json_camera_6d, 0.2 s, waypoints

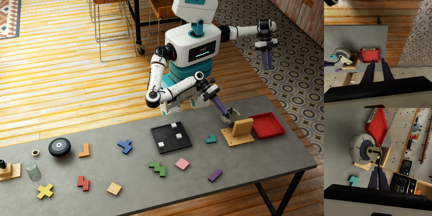R 365 26 1885, 60 80 -8, 36 -36 -86, 5. L 640 -242 1968, 16 94 30, 92 -25 30, 24. Base. Camera 2342, 0 -71 -70
{"right": {"position": [0.365, 0.026, 1.885], "rotation": [0.720, -0.485, 0.497, 0.357, -0.356, -0.864], "gripper": 0.005}, "left": {"position": [0.640, -0.242, 1.968], "rotation": [-0.358, -0.227, 0.906, 0.920, -0.254, 0.299], "gripper": 0.024}, "base": [0.000, 0.000, 0.000]}

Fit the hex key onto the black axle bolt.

{"right": {"position": [0.365, 0.027, 1.885], "rotation": [0.719, -0.486, 0.496, 0.356, -0.355, -0.864], "gripper": 0.000}, "left": {"position": [0.608, -0.213, 1.956], "rotation": [-0.284, -0.318, 0.905, 0.949, -0.230, 0.217], "gripper": 0.024}, "base": [0.000, 0.000, 0.000]}
